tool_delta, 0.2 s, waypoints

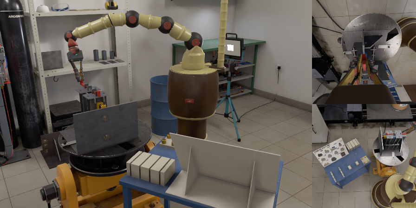R -496 482 1826, 22 92 -32, 84 -1 55, 13. Base. Camera 1439, 0 34 94, 100 1 0

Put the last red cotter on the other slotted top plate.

R496501502500500500487 B500500500
